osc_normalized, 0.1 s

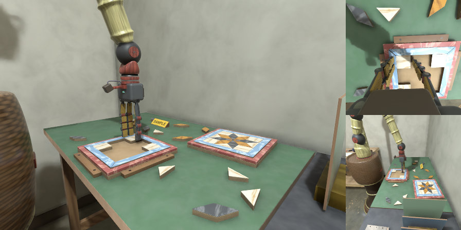R 490 -5 862, 0 0 -100, 7 -100 0, 58. Camera 206 -588 1059, 62 76 -20, 77 -63 0

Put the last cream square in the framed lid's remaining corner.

[0.001, 0.000, 0.012, 0.000, 0.000, 0.000, 0.13]
